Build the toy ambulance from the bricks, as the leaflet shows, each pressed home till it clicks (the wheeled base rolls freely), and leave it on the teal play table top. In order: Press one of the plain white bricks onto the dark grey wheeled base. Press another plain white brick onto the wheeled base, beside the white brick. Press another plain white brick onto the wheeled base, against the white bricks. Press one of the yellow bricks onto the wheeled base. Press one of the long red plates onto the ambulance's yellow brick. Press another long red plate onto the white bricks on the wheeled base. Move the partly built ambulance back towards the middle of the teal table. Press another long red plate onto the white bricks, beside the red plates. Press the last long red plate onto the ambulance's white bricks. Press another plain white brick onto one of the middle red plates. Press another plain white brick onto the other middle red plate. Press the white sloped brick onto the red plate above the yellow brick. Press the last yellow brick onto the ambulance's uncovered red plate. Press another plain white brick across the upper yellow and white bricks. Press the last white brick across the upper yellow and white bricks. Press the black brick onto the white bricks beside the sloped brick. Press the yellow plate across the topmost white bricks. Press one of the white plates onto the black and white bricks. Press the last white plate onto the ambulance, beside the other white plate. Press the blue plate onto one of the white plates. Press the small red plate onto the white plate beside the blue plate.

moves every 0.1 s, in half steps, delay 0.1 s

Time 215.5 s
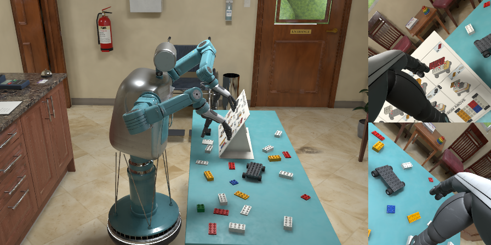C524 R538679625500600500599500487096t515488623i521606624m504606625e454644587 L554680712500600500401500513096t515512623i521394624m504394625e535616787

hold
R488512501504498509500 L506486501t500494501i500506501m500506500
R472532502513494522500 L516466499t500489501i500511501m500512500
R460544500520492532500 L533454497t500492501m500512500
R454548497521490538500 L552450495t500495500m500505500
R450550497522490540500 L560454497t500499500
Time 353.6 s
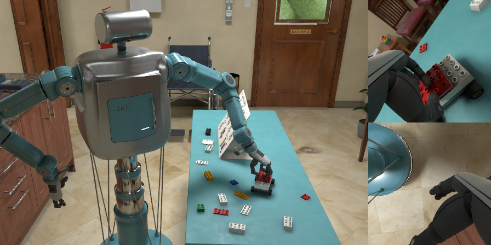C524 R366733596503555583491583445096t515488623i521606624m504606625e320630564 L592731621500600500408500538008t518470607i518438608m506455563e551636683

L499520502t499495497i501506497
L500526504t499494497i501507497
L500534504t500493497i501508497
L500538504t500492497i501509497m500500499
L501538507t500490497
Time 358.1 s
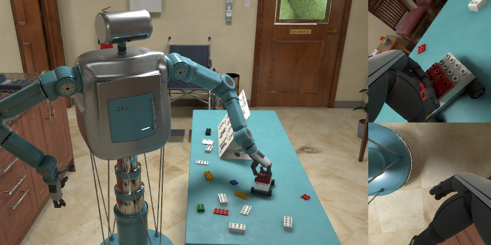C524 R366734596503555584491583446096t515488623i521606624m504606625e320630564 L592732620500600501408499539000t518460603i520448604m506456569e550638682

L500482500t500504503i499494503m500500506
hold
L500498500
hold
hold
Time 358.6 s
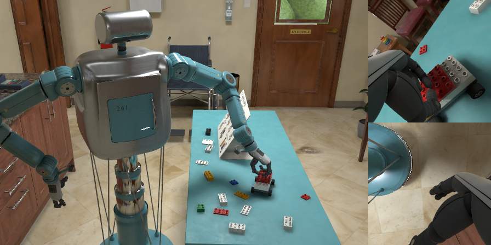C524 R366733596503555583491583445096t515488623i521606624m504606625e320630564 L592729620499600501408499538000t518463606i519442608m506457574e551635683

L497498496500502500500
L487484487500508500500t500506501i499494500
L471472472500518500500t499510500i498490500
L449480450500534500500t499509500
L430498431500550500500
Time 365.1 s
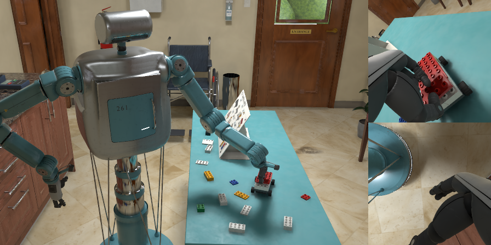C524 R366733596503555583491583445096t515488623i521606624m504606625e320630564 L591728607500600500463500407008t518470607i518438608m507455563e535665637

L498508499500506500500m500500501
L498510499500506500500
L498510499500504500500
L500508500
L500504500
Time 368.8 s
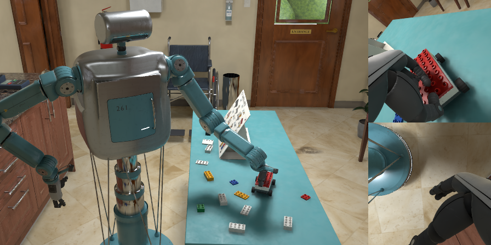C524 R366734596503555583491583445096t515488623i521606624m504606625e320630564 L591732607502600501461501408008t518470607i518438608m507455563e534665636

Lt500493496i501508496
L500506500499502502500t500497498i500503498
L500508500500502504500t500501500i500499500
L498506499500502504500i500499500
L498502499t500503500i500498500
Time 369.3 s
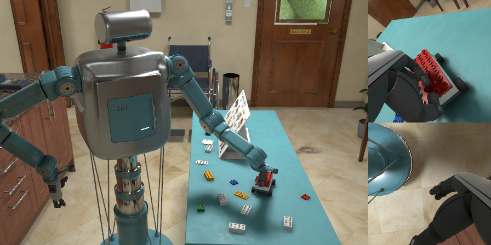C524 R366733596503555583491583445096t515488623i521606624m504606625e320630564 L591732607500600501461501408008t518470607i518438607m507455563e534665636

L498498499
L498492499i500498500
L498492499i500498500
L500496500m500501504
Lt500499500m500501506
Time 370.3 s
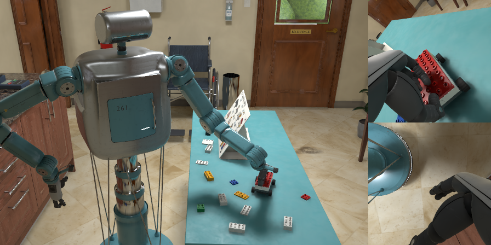C524 R366733596503555583491583445096t515488623i521606624m504606625e320630564 L591730606500600500460500408007t518469607i518437608m507456574e534665637

L502498501i500504500
L502504501t499498500i500503500
L500510500
L498518499t500501499
L500524500t501498498i501504498m500500499
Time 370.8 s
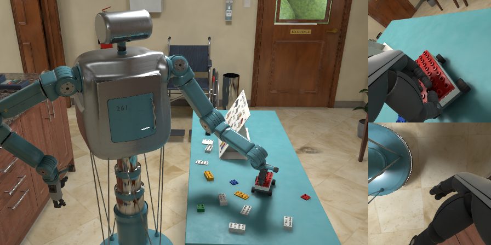C524 R366733596503555583491583445096t515488623i521606624m504606625e320630564 L591730607500600501460500408002t517466607i518442608m507456574e534665636

L500530500t501494497i501506498m500500497
L498536499t501491497i501509497
L497534501i501505499m500500497
L497530501t501497500i500501502m500500497
L497516501t501498501i500500503m500500497
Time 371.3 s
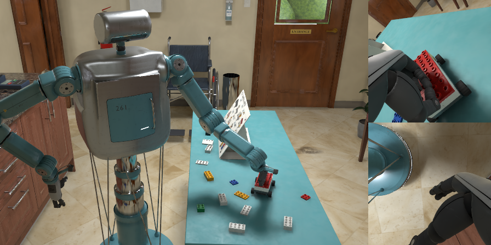C524 R366734596503555583491583445096t515488623i521606624m504606625e320630564 L591732606501600500460501408000t518461602i520449602m507456571e534665635

L497500501t500499502m500500497
L499488502i499499504m500500497
L499480502t500500502i499497503m500500497
L497480501t500503503i499494503m499500506
Lt500503502i499495502m500500505
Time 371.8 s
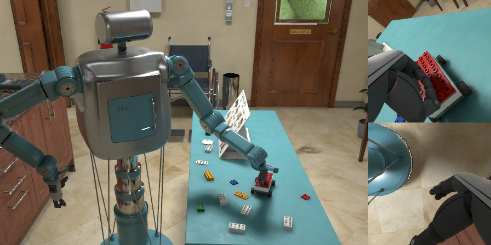C524 R366733596503555583491583445096t515488623i521606624m504606625e320630564 L591730607500600500460500408000t518461604i519447606m507456566e534666637

hold
Lm500500502
hold
L500494500m500500502
L501484498m500500502
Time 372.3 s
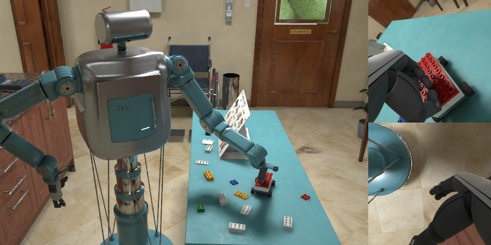C524 R366733596503555584491583446096t515488623i521606624m504606625e320630564 L591728607500600500460500408000t518464606i518442608m506457573e534666637

L502478501
L500476500
L500484500
hold
hold
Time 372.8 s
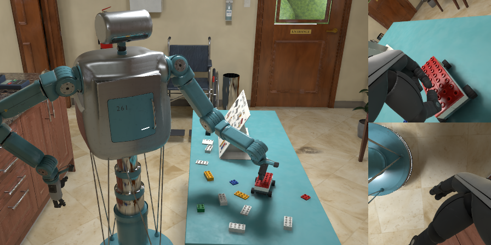C524 R366733596503555584491583446096t515488623i521606624m504606625e320630564 L591724607500600500460500408000t518464606i518442608m507457574e535665638

L500500500
Lt500502503i499497504m500500503
Lt500513512i498484514m499498517
Lt499530518i499468517m497479540
Lt498540512i501462510m497455545
Lt499532504i502471501m497447530
Lt498518499i504487499m500459510
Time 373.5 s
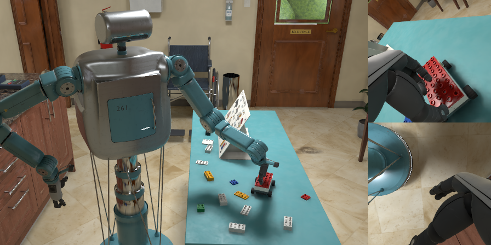C524 R366733596503555584491583446096t515488623i521606624m504606625e320630564 L591724607500600500460500408070t517500625i517404626m503426622e535665638

Lt499508499i503494499m501478501
Lm501490499
hold
L496494491500504500500t500491501i501508501m500505499
L483482471500514500500i501511501m500512500
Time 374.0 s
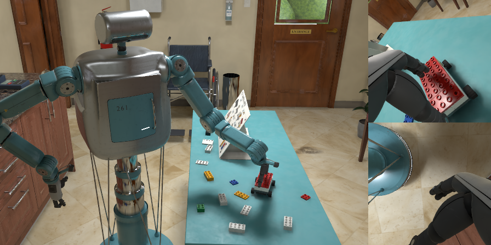C524 R366733596503555583491583445096t515488623i521606624m504606625e320630564 L591724606500600500460500408096t515511623i521395624m504394625e535665638

L469478446500526500500i500506500m500512500
L455484421500540500500t499495500i500505500m500506500e488504487
L446494403500552500500i500503500m500501500
L442500397499562502500t500488501i500509501m500503500
L442500397499566502500t500498500i500501500m500501500
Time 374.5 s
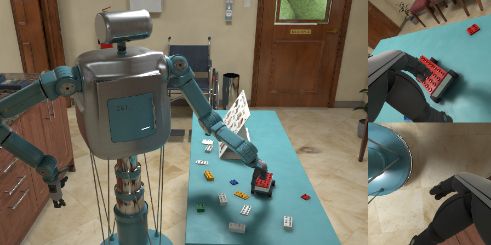C524 R366733596503555584491583446096t515488623i521606624m504606625e320630564 L580720588500600501431501427078t515500624i521407625m504406625e531667634

L441500399498568499500m500501500
L443500400498570499500
L443500400499570502500i500499500
L443502400499566502500e497494470
L442510401499562502500e496492464
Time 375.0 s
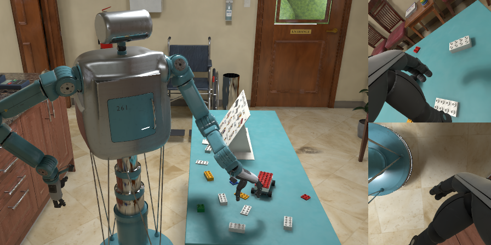C524 R366733596503555583491583445096t515488623i521606624m504606625e320630564 L565720561500600501402500482075t515498624i521408625m504408625e528667628

L450526412497554501500e489494463
L464546435497542501500e484496470
L477558461498528499500e485500477
L491554482500514500500
L497542496499506502500
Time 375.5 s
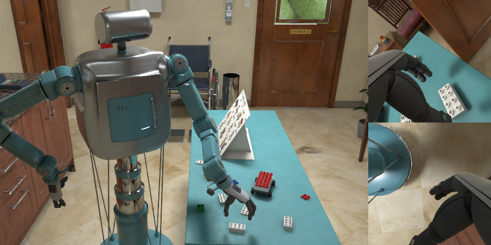C524 R366734596503555584491583446096t515488623i521606624m504606625e320630564 L554730543501600501402500521076t515498624i521408626m504408625e525666620

L500520500
L501506503
hold
hold
L502508501
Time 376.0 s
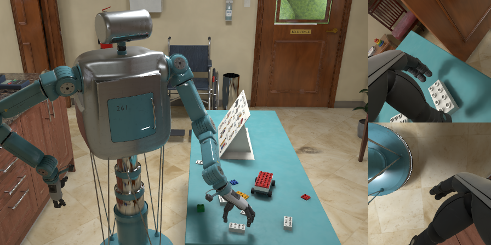C524 R366733596503555583491583445096t515488623i521606624m504606625e320630564 L554734543500600500403500523076t515498624i521408626m504408625e524666620

L504516502t500498500i500502500m500503500
L502522501t500496500m500501500
L499526502t501488500i500507500m500504500
L500520500t500496500i500504500m500505500
L500512500t500496500i500504500m500505500
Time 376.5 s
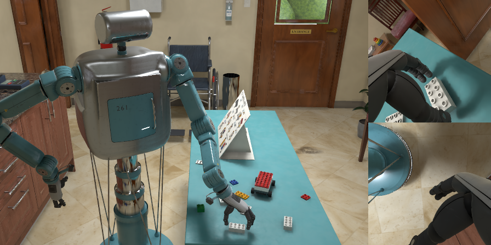C524 R366733596503555583491583445096t515488623i521606624m504606625e320630564 L555738544500600501403500523068t515493624i521411626m504410625e523666619

Lt500501500i500505500m500505500
L500502500500498500500m500505500
L500502500t500492500m500502500
Lt501475497i500511499m500505499
L500496500t503462492i499520497m500509498
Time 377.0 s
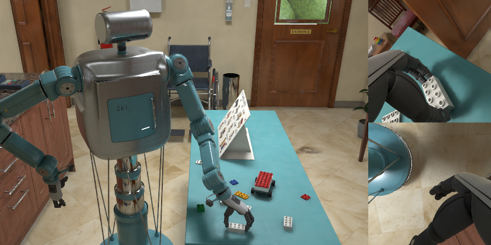C524 R366733596503555583491583445096t515488623i521606624m504606625e320630564 L555740544500600500402500522061t515492624i521416625m504416625e522666618

L502468501t503461491i499523497m500512498
L503434504500494500500t503461490i499527495m501515497
L511408519500480500500
L522398536500466500500
L541414565500454500500e529496531
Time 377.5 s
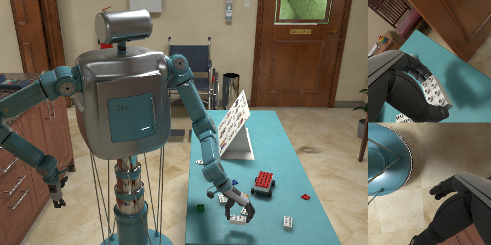C524 R366733596503555584491583446096t515488623i521606624m504606625e320630564 L556728545500600500401500516057t515488624i521416625m504416625e525666621

L556442589502446501500
L566472605502440501500
L569490611502436501500
L568498613503434499500
L571500612503434499500
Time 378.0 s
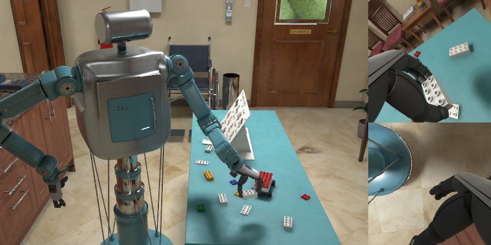C524 R366733596503555583491583445096t515488623i521606624m504606625e320630564 L570714568499600499406499467057t515488625i521416625m504416625e531666632

L571502612503434499500e520492530
L570502614502436501500
L568502610500440500500
L565504607501446498500
L558514594503458499500
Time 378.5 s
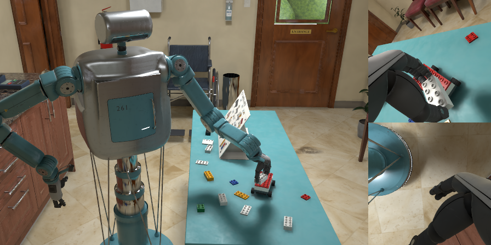C524 R366733596503555583491583445096t515488623i521606624m504606625e320630564 L589714597499600499440499420057t515488625i521416625m504416625e536665640

L548530578502468501500
L530540547500480500500
L512542520501490498500
L503528504
L500510500
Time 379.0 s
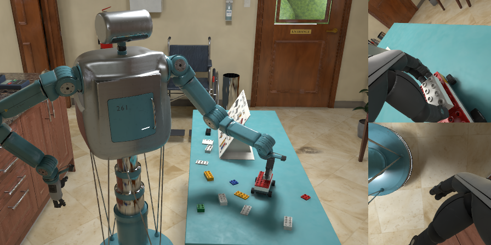C524 R366733596503555583491583445096t515488623i521606624m504606625e320630564 L599722614499600500463499407057t515488625i521416625m504416625e539663641

hold
hold
L500502500
L498506499
L498508499
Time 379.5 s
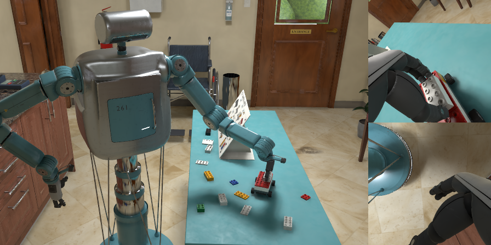C524 R366733596503555584491583446096t515488623i521606624m504606625e320630564 L599724614500600500463500407057t515488625i521416625m504416625e538663641

L500506500
L500508500
L500514500
L500522500
L500528500
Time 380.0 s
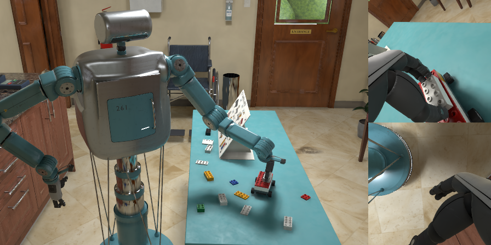C524 R366734596503555583491583445096t515488623i521606624m504606625e320630564 L599725614500600500463500407057t514488624i521416625m504416625e538663640

L498536499
L498544499
L504504500500500500500
L503494499
L504498500500500500500
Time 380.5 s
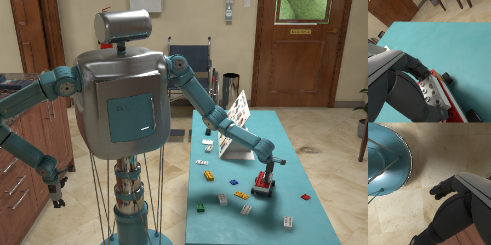C524 R366734596503555584491583446096t515488623i521606624m504606625e320630564 L600726614501600500463500407057t514489624i521417625m505417625e538663640

hold
hold
L497506501
L497510501499500502500
L496504500
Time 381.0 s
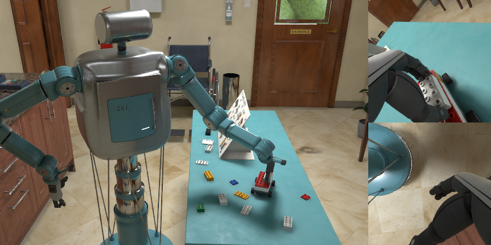C524 R366733596503555583491583445096t515488623i521606624m504606625e320630564 L600726614501600500463500407057t514489624i521417625m505417624e538663640

L496496500
L497486501
L499478502
L500484500
hold
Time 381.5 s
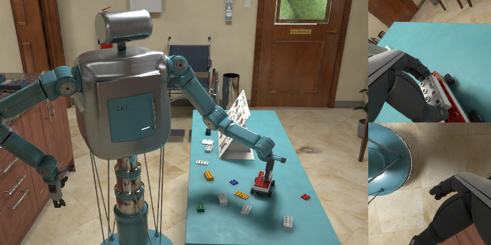C524 R366733596503555583491583445096t515488623i521606624m504606625e320630564 L599723614500600500463500407057t515489624i521417625m505417625e538663641

hold
hold
L500504500
L500508500t502460490i500525496
L500512500500498500500
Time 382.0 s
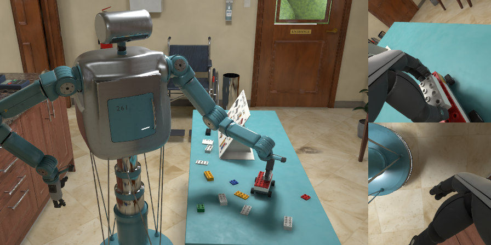C524 R366733596503555583491583445096t515488623i521606624m504606625e320630564 L599723614500600500463500407057t515489624i521417625m505417625e538663641

L500512500
L500510500
L500508500
L500510500
L498514499
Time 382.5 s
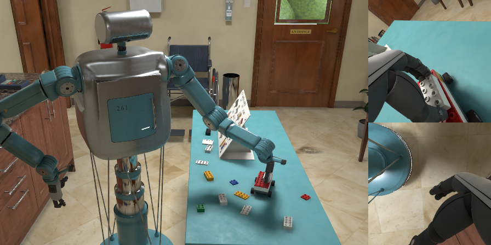C524 R366733596503555583491583445096t515488623i521606624m504606625e320630564 L600726614500600500464500407057t513489624i522417625m505416625e538663640

L498520499
L498528499t505460490
L498536499
L496542498
L496542498
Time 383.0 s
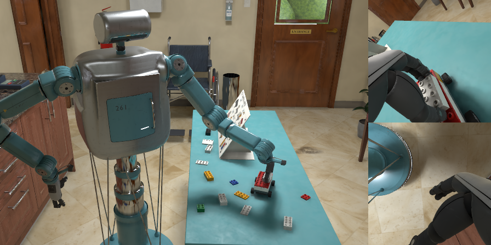C524 R365734596503555583491583445096t515488623i521606624m504606625e320630564 L600726614502600500465501406057t511489624i521417625m505416624e538663638

L504504500499500502500
hold
L506508501
hold
hold
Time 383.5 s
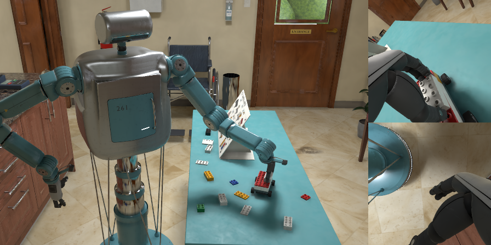C524 R366734596503555583491583445096t515488623i521606624m504606625e320630564 L601726614501600500465500406057t512489624i522417625m505416624e538663638

L494514499501502503500
L489518499
L489514499498502504500
L492508503
L494500504
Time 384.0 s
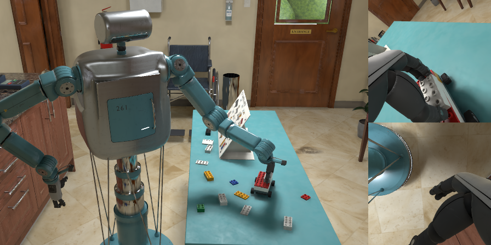C524 R366734596503555584491583446096t515488623i521606624m504606625e320630564 L600726614501600500464500407057t514489624i522417625m505416624e538663639

L495494502
L497494501
L500496500t503460490
hold
hold
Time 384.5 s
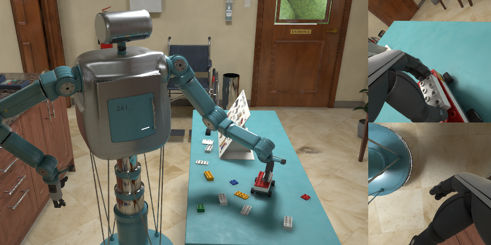C524 R366733596503555583491583445096t515488623i521606624m504606625e320630564 L599725614500600500464500407057t513489624i522417625m505416625e538663640

L500502500500498500500
L500504500500494500500
L500506500
L503506499
L500510500
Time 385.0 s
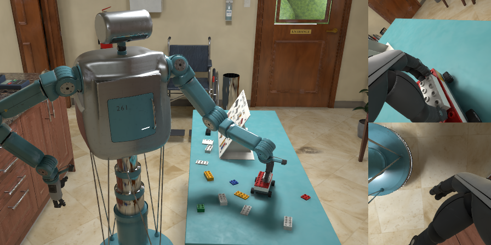C524 R366733596503555583491583445096t515488623i521606624m504606625e320630564 L599726614500600500466500406057t512489624i522417625m505416625e538663638

L500516500
L497520501
L497528501
L497536501t506460490
L497544501
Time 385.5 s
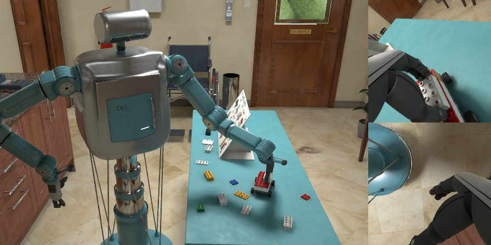C524 R366734596503555583491583445096t515488623i521606624m504606625e320630564 L600726614501600500467500406057t512489624i521417625m505416625e538663637

L496546500
L505506498500500500500
L507506499
hold
hold
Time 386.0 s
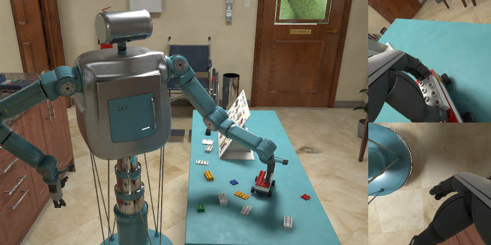C524 R366733596503555583491583445096t515488623i521606624m504606625e320630564 L601726614501600500467500406057t512489624i521417625m505416624e538663638

hold
L503508499
L502506501
L500504500
L500502500
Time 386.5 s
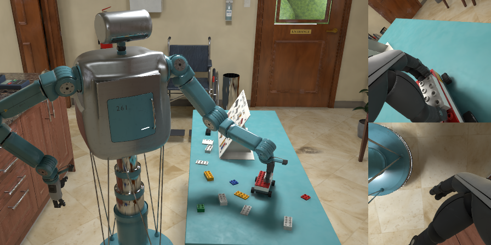C524 R366734596503555583491583445096t515488623i521606624m504606625e320630564 L600726614501600499467500406057t512489624i521417625m505416624e538663638

hold
L499504502499500502500
L497508501501502503500
L497504501501502503500
L498498499
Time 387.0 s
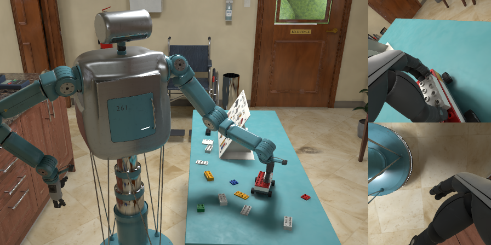C524 R366733596503555583491583445096t515488623i521606624m504606625e320630564 L600726614500600500466500406057t514489624i522417625m505416624e538663638

L499490502
L499484502
L500486500
Lt503460490
hold
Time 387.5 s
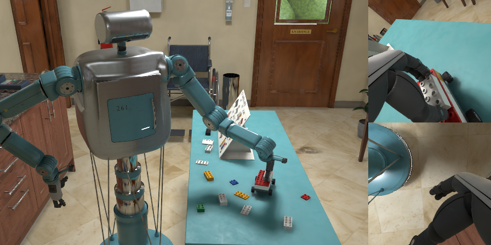C524 R366733596503555583491583445096t515488623i521606624m504606625e320630564 L600724614500600500466500406057t514489624i522417625m505416625e538663639

hold
L500498500
L500500500
L500508500
L500514500
L500514500
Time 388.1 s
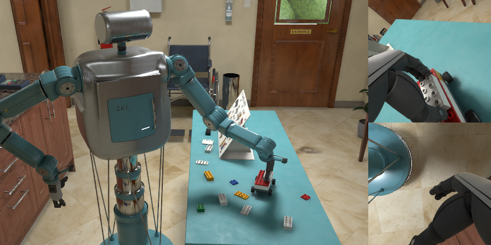C524 R366733596503555583491583445096t515488623i521606624m504606625e320630564 L600725614500600500466500406057t513489624i522417625m505416625e538663639

L500512500
L498514499
L497520501
L497520501
hold
